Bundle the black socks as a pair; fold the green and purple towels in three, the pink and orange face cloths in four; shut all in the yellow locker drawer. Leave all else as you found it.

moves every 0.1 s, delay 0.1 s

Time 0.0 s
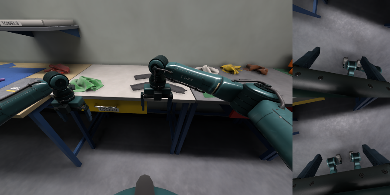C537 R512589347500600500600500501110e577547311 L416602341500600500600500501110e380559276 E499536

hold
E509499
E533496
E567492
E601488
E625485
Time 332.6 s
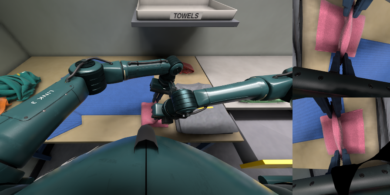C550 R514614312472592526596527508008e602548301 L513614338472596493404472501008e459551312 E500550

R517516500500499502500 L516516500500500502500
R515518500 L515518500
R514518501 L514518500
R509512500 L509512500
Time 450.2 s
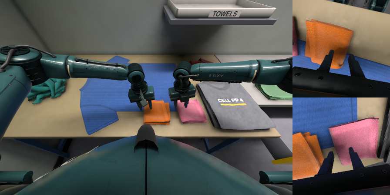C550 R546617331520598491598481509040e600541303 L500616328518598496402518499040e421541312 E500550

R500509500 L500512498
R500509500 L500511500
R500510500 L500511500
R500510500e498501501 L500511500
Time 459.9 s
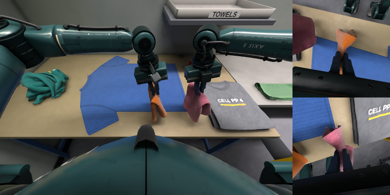C550 R557585328524596488597476503009e608526295 L511586327523597496403523499008e425528312 E500550

hold
hold
hold
hold
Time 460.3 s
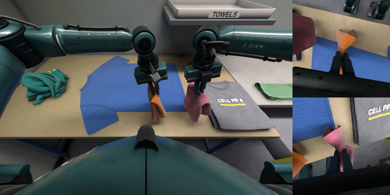C550 R557586328524596488597476503009e608526295 L511586327523597496403523499008e425528312 E500550

hold
hold
hold
hold
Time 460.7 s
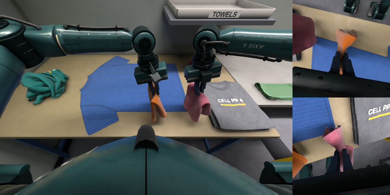C550 R557586328524596488597476503009e608526295 L511586327523597496403523499008e425528312 E500550

hold
hold
hold
hold
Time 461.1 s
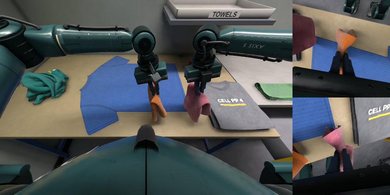C550 R557586328524596488597476503009e608526295 L511586327523597496403523499008e425528312 E500550

hold
hold
hold
R494497496500501500500 L494497496
R489495492 L488494492
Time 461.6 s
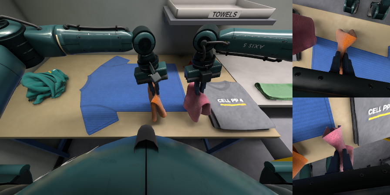C550 R557586328524596488597476503009e608526295 L511586327523597496403523499008e425528312 E500550

R485493490 L485492490
R485493490 L485493490
R485493491 L485494490500501499500
R486493491 L485494491
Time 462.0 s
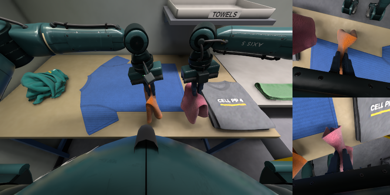C550 R552583324524596488597476503009e606525297 L506583324523597497403523499008e419526310 E500550

R486493490 L485494491
R486493490 L485493490
R486494490 L486493490
R485493490 L486493490
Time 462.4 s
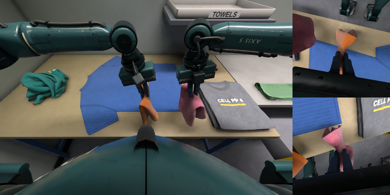C550 R546580320524596488597476503009e603523299 L499580320524597496403524500008e412526307 E500550

R486493490 L485494490
R487494491 L486494491
R491496494 L491496494
hold
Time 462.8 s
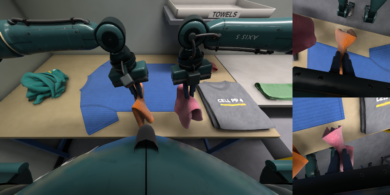C550 R540578316524596488597476503009e599522301 L493578316524597496403524500008e406525304 E500550

hold
L501500501500500499500
L500500500e500498499
Le498496498
